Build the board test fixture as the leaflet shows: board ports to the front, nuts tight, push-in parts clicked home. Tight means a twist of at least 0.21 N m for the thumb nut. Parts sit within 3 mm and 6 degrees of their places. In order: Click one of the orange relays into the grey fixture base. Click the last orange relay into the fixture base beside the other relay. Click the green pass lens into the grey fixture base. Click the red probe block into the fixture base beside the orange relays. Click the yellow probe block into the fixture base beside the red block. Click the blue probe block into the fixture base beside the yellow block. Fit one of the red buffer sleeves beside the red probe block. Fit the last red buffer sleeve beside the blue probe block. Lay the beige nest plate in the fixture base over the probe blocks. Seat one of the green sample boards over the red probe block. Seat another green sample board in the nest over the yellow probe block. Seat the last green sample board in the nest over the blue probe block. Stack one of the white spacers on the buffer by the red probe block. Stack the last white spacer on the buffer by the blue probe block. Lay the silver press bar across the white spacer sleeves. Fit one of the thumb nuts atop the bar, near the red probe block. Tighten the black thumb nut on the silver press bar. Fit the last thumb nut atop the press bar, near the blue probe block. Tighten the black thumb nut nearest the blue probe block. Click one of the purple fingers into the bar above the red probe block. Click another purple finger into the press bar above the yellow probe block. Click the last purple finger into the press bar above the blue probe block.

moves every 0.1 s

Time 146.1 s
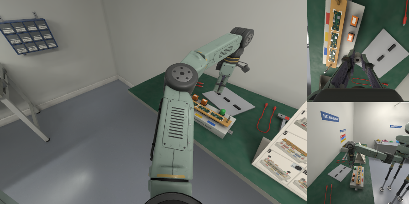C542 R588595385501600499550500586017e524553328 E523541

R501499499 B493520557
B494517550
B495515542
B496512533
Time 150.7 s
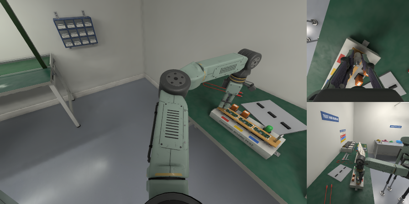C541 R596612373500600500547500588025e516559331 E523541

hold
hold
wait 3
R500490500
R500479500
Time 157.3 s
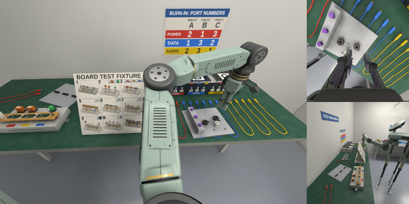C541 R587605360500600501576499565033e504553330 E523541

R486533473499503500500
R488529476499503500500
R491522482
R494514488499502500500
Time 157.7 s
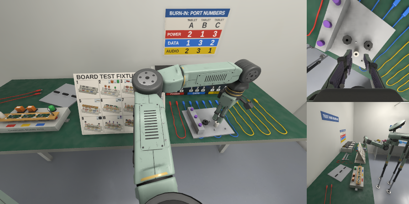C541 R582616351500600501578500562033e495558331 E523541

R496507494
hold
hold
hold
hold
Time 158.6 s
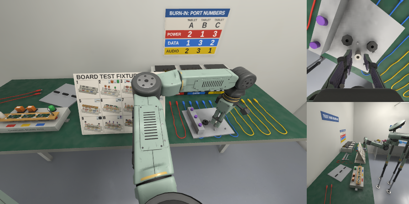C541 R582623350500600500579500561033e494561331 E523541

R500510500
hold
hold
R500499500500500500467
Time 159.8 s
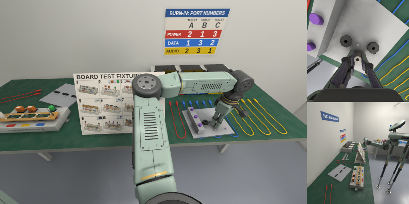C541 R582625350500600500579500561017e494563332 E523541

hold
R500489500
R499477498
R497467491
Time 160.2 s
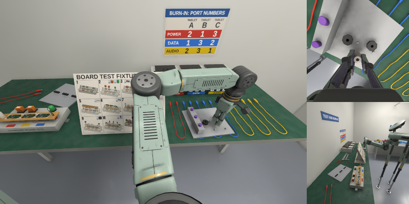C541 R582619350500600500579500561017e493560331 E523541

R494463482
R491461472500499500500
R489461465
R488461461
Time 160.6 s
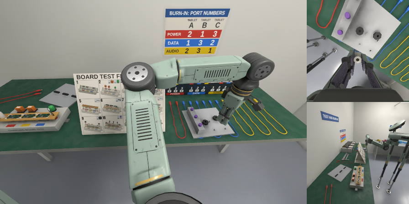C541 R578602337500600501579499562017e489551328 E523541

R488462461
R488464463
R489466465499499501500
R491473473
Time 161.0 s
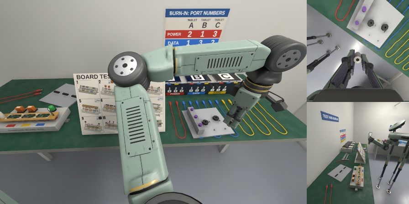C541 R573588322500600501578499562017e484542323 E523541

R494483482
R497492491
hold
hold
hold
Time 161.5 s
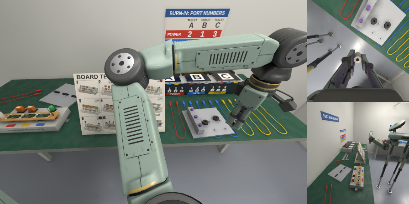C541 R572584319500600500578500563017e483540321 E523541

hold
B500502504
B499506513
B498512524
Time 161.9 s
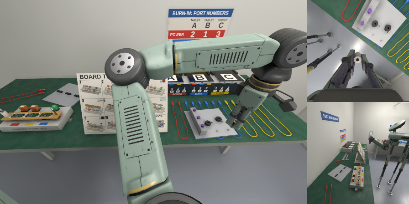C541 R572585319499600500578500563017e485540321 E523541

B497517535
B496521543
B494525551
B494529558
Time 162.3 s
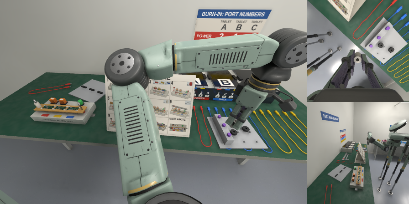C541 R572585319499600500578500563017e488540321 E523541

B493532566
B492534570
B491537575
B491538577
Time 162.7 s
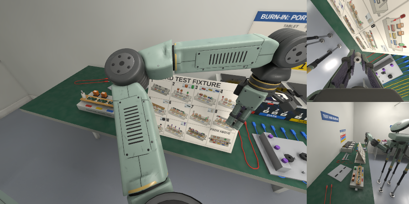C541 R572584319500600500578500563017e489540321 E523541

R500499500 B491538579
B491538580
B492538578
B492537575
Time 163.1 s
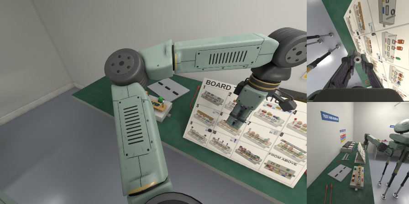C541 R572584319500600500578500563017e489540321 E523541

B492536574
B492533569
B493530562
B494527556
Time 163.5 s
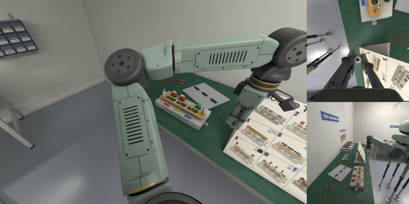C541 R572584319500600500578500563017e487540321 E523541

B496523547
B496519539
B497514529
B498509518
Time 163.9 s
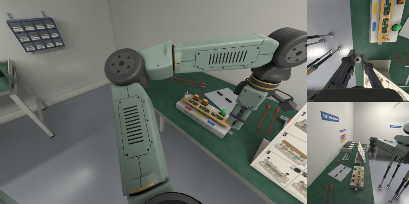C541 R572584319500600500578500563017e485540321 E523541

B500504509
hold
hold
hold
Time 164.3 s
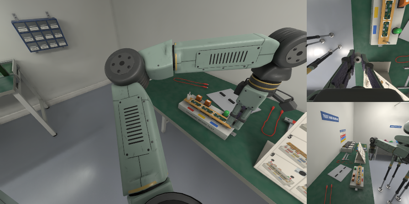C541 R572584319499600500578500563017e483540321 E523541

hold
hold
hold
R506502507
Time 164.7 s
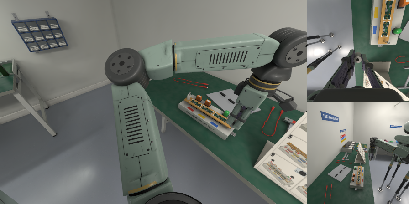C541 R572584319500600500578500563017e483540321 E523541

R513505516500499500500
R521508526
R526510532500499500500
R529511535
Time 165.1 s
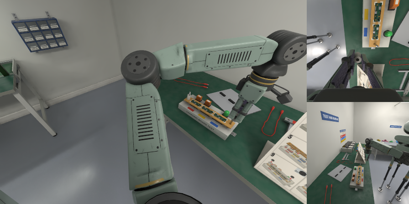C541 R581588330499600499577502564017e492542324 E523541

R529512535501498499500
R527514532
R523515527
R514516517
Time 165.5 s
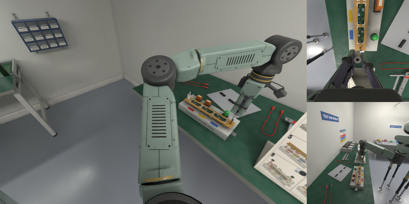C541 R592594343499600499576501565017e503547328 E523541

R506515508
R502509502
R500503500
hold
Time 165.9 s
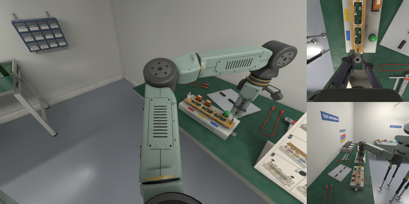C541 R593597344500600500576500565017e505549329 E523541

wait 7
R499499500
hold
hold
hold
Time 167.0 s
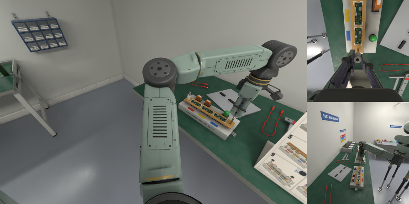C541 R592597344500600500576500565017e504548328 E523541

R501503500
R502506500
R502508499
R501507500
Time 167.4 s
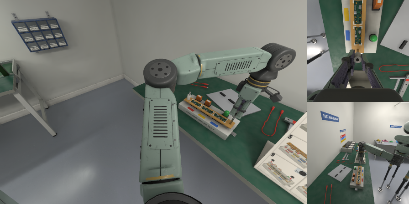C541 R593599344500600500576500565017e505549329 E523541

R500509500
R500513500
R500519500
R500522500
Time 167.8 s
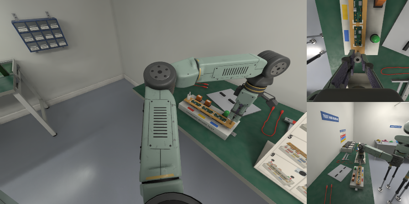C541 R593606344500600500576500565017e504552330 E523541

R500519500
R499514500
R499511500
R500507500
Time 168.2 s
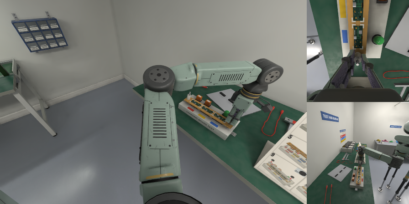C541 R593612344500600500576500565017e503555331 E523541

hold
hold
R500502500500499500510
hold
hold
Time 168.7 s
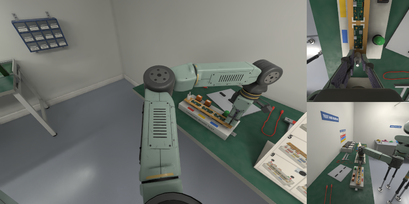C541 R593612344500600500575500566022e504555331 E523541

hold
R500499500
hold
hold
hold
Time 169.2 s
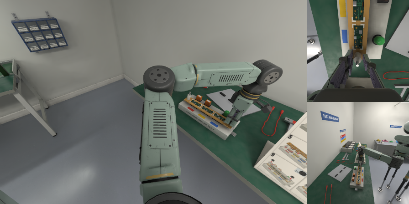C541 R593612344500600500576500566027e504555331 E523541

R500489500
R500478500
R500470500
R502470501500499500513
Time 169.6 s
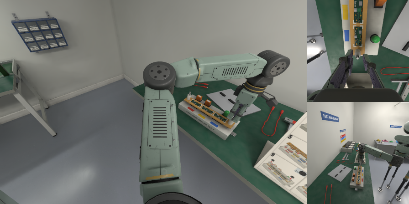C541 R593603344500600500575500566027e504552330 E523541

R509477505500493500500
R516486509500487500514
R517495509500486500500
R513500508500489500500
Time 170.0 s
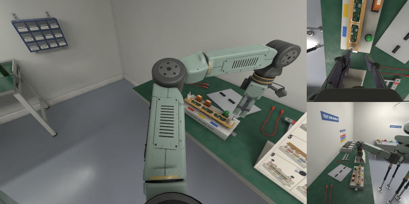C541 R599597347500600500564500577042e510549328 E523541

R506502504
R502501501501498500500
hold
hold
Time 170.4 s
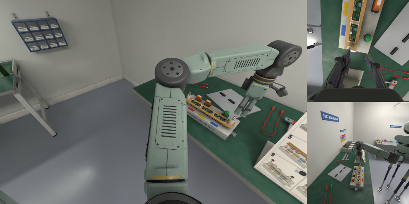C541 R600598348500600500561500579042e512549328 E523541

B501500499
B507498495
B518494486
B531490476
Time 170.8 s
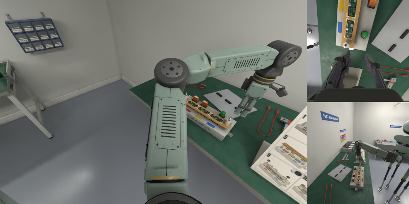C541 R600597348500600501561499579042e510549328 E523541

B542486466
B551483460
B557480455
B559479453
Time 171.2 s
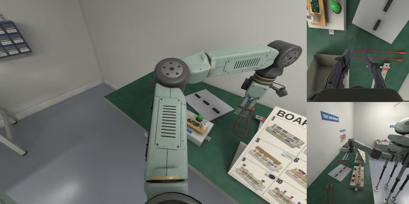C541 R600598347500600500561500579042e508549326 E523541

B560479452
B557480454
B552482458
B543486465
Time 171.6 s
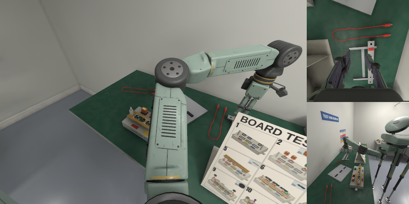C542 R599598347499600500561500579042e509548326 E523541

B533490473
B521493483
hold
hold
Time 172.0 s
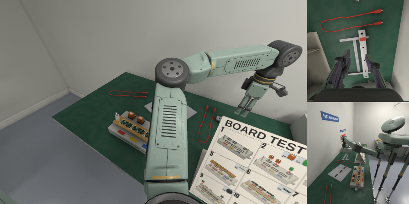C542 R599598347499600500561500579042e512548328 E523541

hold
hold
hold
hold
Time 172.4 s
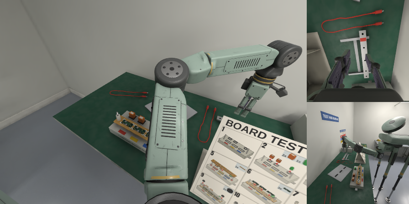C541 R600598348500600500561500579042e512549328 E523541

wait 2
R501501500
R507507499500499500500
R514516498500497500500
R523526497500496500500
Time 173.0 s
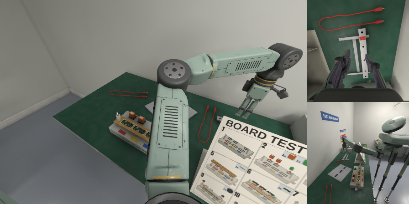C541 R603601347500600500560500580042e515550329 E523541

R529531497500495500500
R531532496500494500500
R528530497501495500500
R521522498501496499500
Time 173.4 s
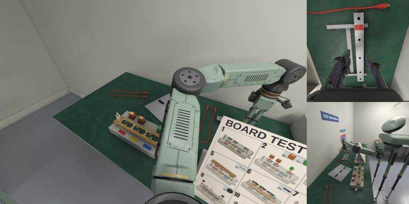C541 R614614346499600500553500585042e526557329 E523541

R514514498500497499500
R507507499
hold
R500500500
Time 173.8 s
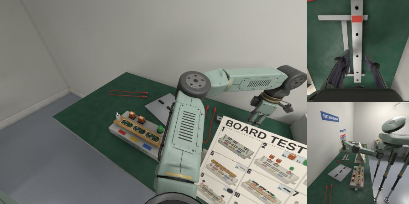C541 R618618345500600500551500586042e530559329 E523541

hold
hold
R500510499500499500500
R499520499500498500500
R499523499
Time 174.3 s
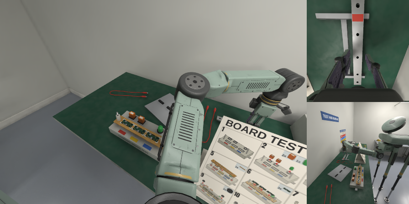C541 R618622345500600500550500587042e529561329 E523541

R500519500
R500511500
hold
hold
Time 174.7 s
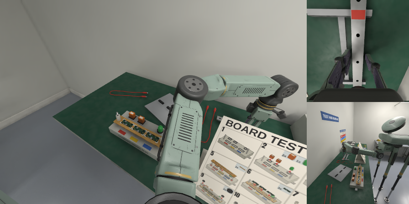C541 R618627345500600500550500587042e529563330 E523541

R500500500500500500460
R500500500500500500460
R500500500500500500460
R500500500500500500462
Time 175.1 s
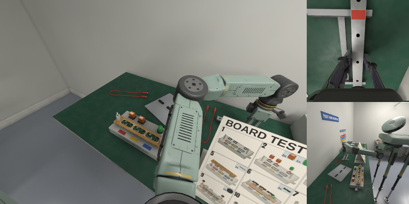C541 R618627345500600500550500587030e529563330 E523541

hold
hold
hold
hold
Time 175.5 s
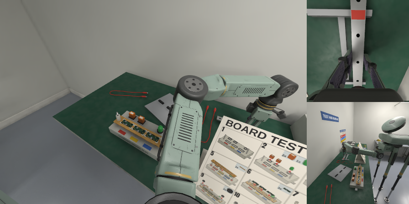C541 R618627345500600500550500587030e529563330 E523541

hold
hold
R495489499
R487479499
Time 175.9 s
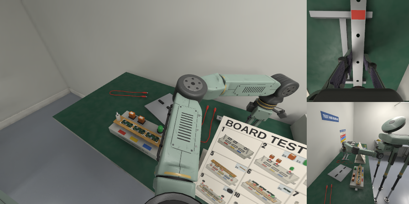C542 R617625345500600500550500587030e528562330 E523541

R472474498
R460477497
R452480496
R449482495
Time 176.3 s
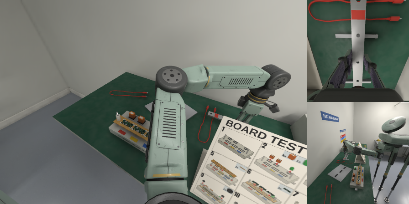C541 R600615343500600501550499587030e512556331 E523541

R448483495
R447483496
R448483496
R447483495500501501500
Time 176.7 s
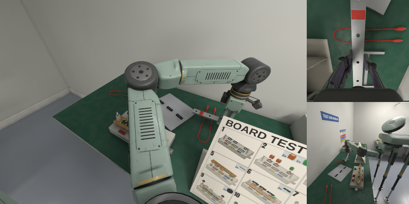C541 R578609341500600501550499587030e491551328 E523541

R448483495
R449483495
R447482496
R447483496
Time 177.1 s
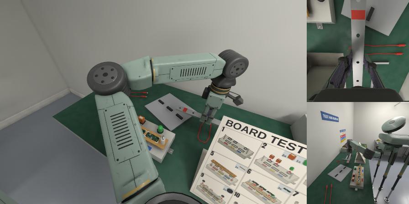C541 R556601339500600501550499586030e470548320 E523541

R448485495
R447487496
R447490496
R446494495
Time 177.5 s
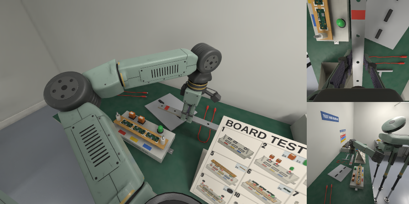C541 R533597337500600501550499586030e451549308 E523541

R446497495
R446498496
R445498496
R446498496e470509461
